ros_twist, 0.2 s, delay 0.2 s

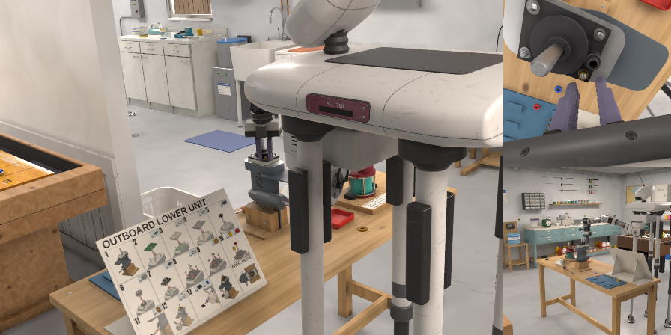R 706 -254 279, 0 0 -100, -78 -63 0, 22. Base. Camera -611 892 858, 73 -60 -33, -65 -75 -7

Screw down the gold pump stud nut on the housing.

twist: {linear: {x: 0.030, y: 0.012, z: -0.001}, angular: {x: 0.00, y: 0.00, z: 0.00}}
gripper: {position: 0.014}
cmd_vel: {linear: {x: 0.000, y: 0.001}, angular: {z: 0.00}}
